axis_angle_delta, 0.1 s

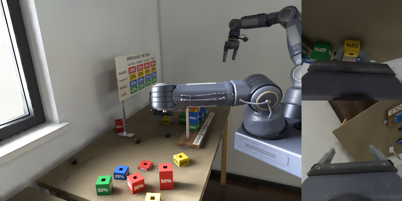R 578 -329 325, 17 2 -99, -11 99 0, 110. L 597 216 28, 33 -47 -82, 82 57 -1, 44. Base. Camera -318 910 493, 80 -52 -29, -56 -83 -6

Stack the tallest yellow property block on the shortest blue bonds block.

left position: -0.1 -0.3 1.2; rotation: -0.01 0.03 1.00 2.5; gripper: 3.3
base: 0.0 0.0 0.0
